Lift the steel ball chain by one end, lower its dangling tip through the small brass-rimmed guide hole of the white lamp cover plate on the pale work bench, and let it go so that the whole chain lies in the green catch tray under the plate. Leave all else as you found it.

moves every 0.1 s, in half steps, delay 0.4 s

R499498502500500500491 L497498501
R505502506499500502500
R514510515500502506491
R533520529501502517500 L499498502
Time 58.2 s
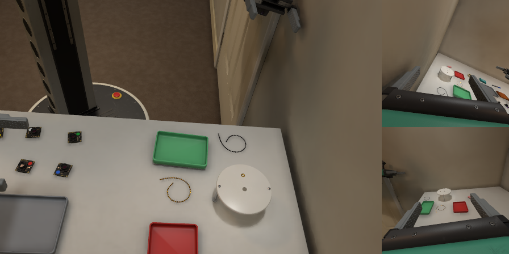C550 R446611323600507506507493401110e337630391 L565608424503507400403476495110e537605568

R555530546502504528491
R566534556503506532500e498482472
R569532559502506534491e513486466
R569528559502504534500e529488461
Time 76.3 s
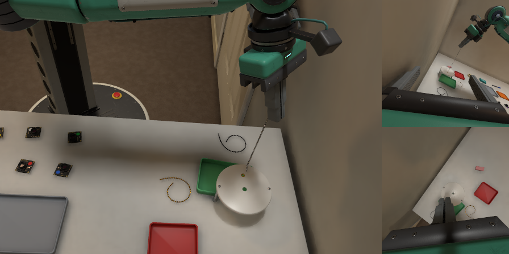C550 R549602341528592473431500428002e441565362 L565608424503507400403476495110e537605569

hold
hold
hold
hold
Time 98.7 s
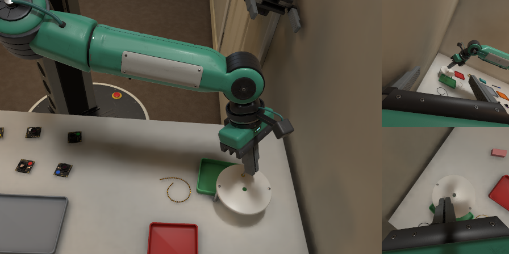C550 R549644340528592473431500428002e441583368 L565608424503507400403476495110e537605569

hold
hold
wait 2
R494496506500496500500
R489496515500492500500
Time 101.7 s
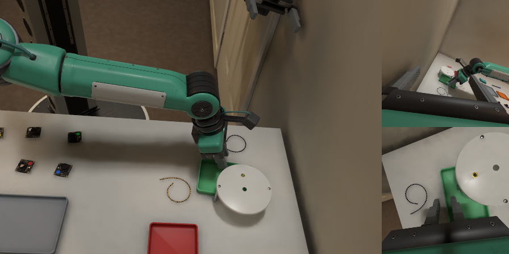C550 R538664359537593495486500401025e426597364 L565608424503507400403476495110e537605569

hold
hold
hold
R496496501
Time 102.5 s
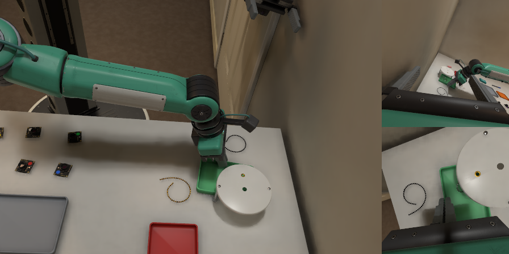C550 R539666360537593495486500401002e426598365 L565608424503507400403476495110e537605569

R470492522
R457496531
R446498540
R441498542
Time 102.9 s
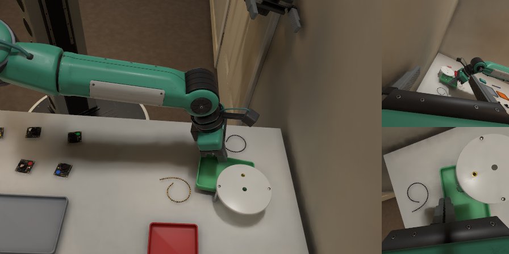C550 R537661360537593495486500401002e425596363 L565608424503507400403476495110e537605569

R446500538
R459504529500500500500
R473508519
R483514514
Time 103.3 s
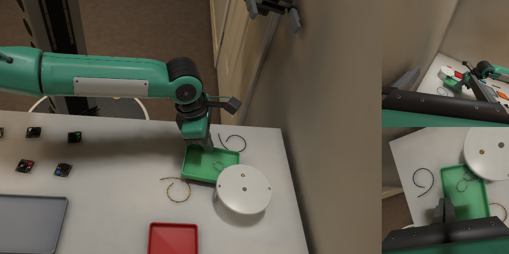C550 R526661369538592495486500401002e414599358 L565608424503507400403476495110e537605569

R490516505
R496514501500500500518
R496508499
hold
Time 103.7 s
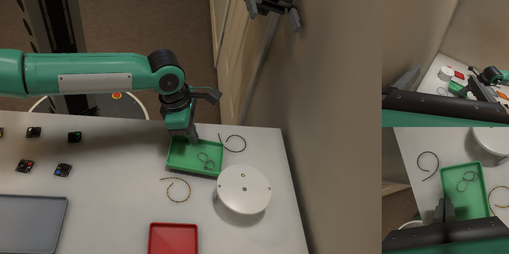C550 R520663373538593495486500401002e409601357 L565608424503507400403476495110e537605568

hold
hold
hold
R497488501
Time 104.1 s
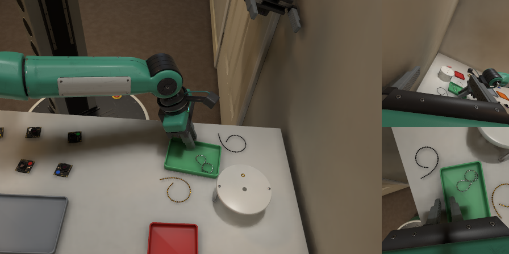C550 R520665374537593495486500401020e408602358 L565608424503507400403476495110e537605568

R497474503
R494454505
R489438507
R483422514
R476416518500500500510
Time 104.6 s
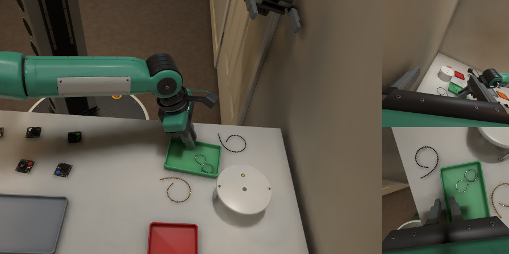C550 R519665374537593495486500401020e408602358 L565608424503507400403476495110e537605568

R469412520
R464418522500500500534
R464426520
R469438518502500501529
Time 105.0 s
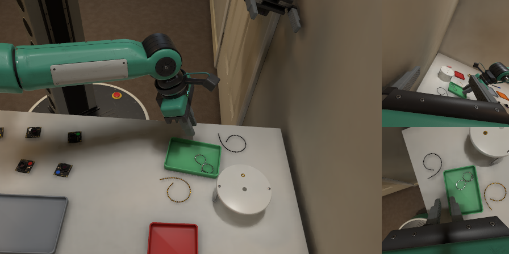C550 R518652375538593495486500401020e407598354 L565608424503507400403476495110e537605568

R477456514
R484476510
R492488504
R496494501
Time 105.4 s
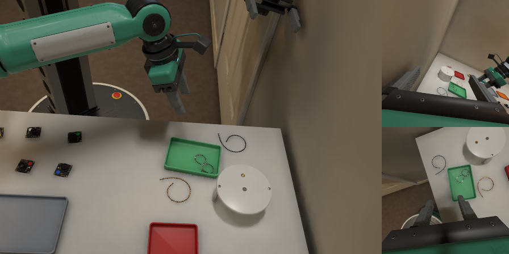C550 R511634380538592494486500401055e403591350 L565608424503507400403476495110e537605568

hold
hold
hold
hold
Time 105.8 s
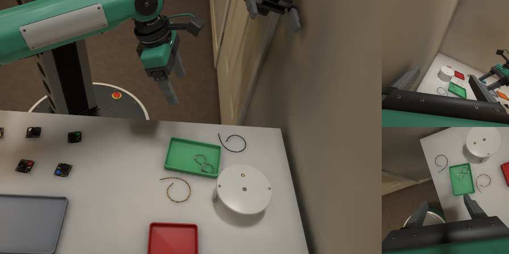C550 R508628382538592495486500401080e402589348 L565608424503507400403476495110e537605568

hold
hold
hold
hold
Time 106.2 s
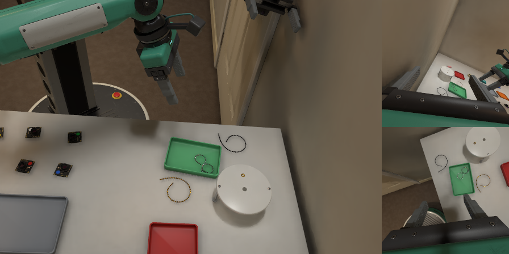C550 R507628382538593495486500401080e402589348 L565608424503507400403476495110e537605568

hold
hold
hold
hold
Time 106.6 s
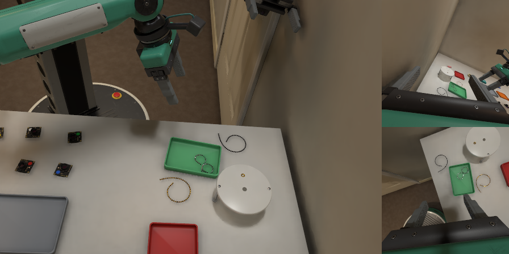C550 R507628382538593495486500401080e402589348 L565608424503507400403476495110e537605568

done
